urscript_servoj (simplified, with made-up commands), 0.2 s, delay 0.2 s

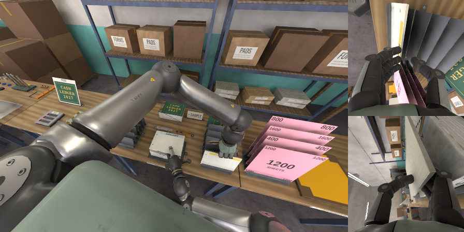R joints 27 8 -109 81 57 -18 -148, 426 193 134, 76 63 -15, -9 -12 -99, 0, tips 0 9 133, 23 26 146, 0 26 147, -23 26 147. L joints 94 -2 -113 92 -61 -11 17, 503 -103 214, 24 -12 -96, 94 26 20, 20, tips 0 20 145, 23 -19 147, 0 -18 146, -23 -18 147. Torso joints 936. Base. Camera 127 30 820, 60 27 -75, 41 -91 0
right: servoj([0.4782, 0.1466, -1.8969, 1.4205, 0.9998, -0.3136, -2.5872])
right: rq_move(255)
right: set_thumb([0.000, 0.009, 0.133])
right: set_index([0.023, 0.026, 0.146])
right: set_middle([0.000, 0.026, 0.147])
right: set_ring([-0.023, 0.026, 0.147])
left: servoj([1.6470, -0.0317, -1.9661, 1.6020, -1.0615, -0.1868, 0.3023])
left: rq_move(214)
left: set_thumb([0.000, 0.020, 0.145])
left: set_index([0.023, -0.019, 0.147])
left: set_middle([0.000, -0.018, 0.146])
left: set_ring([-0.023, -0.018, 0.147])
set_torso([0.936])
set_base([0.000, 0.000, 0.0000])

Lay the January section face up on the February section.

right: servoj([0.4783, 0.1471, -1.8967, 1.4215, 1.0006, -0.3129, -2.5870])
right: set_thumb([0.000, 0.018, 0.126])
right: set_index([0.023, 0.015, 0.143])
right: set_middle([0.000, 0.015, 0.144])
right: set_ring([-0.023, 0.015, 0.145])
left: servoj([1.6192, -0.0874, -1.9961, 1.5475, -1.0519, -0.2254, 0.2873])
left: set_thumb([0.000, 0.021, 0.145])
